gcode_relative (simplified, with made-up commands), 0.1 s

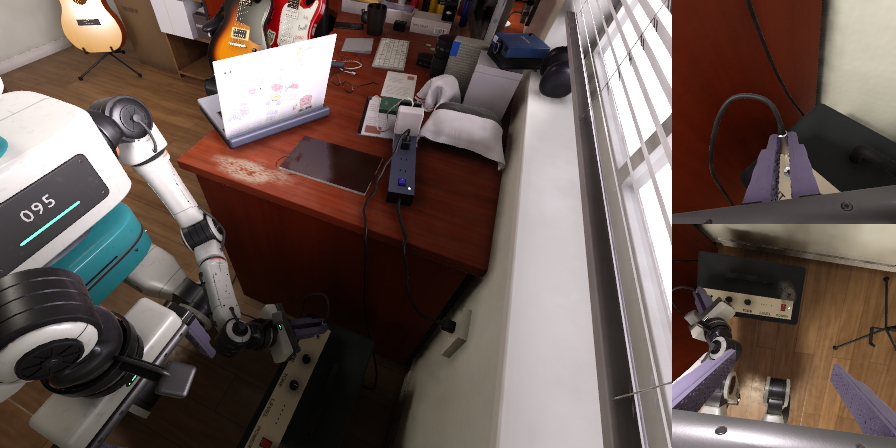R 458 -119 814, 0 0 -100, 0 -100 0, 128. L 539 178 464, 51 61 -61, 77 -64 1, 12. Camera 678 -120 1299, -23 59 -77, 92 40 4

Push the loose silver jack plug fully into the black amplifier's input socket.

T2 G91 G1 X-1.8 Y-2.4 Z-3.7 A0.3 B0.1 C0.0 S0.4
